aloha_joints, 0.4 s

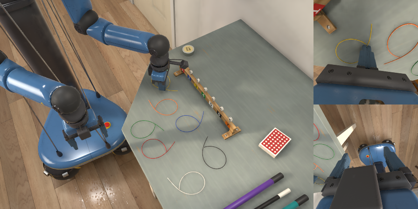R joints -36 31 68 0 -99 36, 515 99 887, 0 0 -100, 0 -100 0, 94. L joints 36 0 98 0 -99 -163, 371 423 812, -1 -1 -100, 79 -61 0, 0. Torso joints 725. Camera 1013 194 1676, -55 17 -82, 40 91 -8
[0.621, 0.008, 1.706, 0.004, -1.724, -2.845, 0.00, -0.627, 0.538, 1.193, 0.000, -1.731, 0.627, 1.00, 0.725]

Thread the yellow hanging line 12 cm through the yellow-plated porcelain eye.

[0.609, 0.008, 1.741, -0.007, -1.752, -2.792, 0.00, -0.627, 0.538, 1.194, 0.000, -1.731, 0.627, 1.00, 0.725]
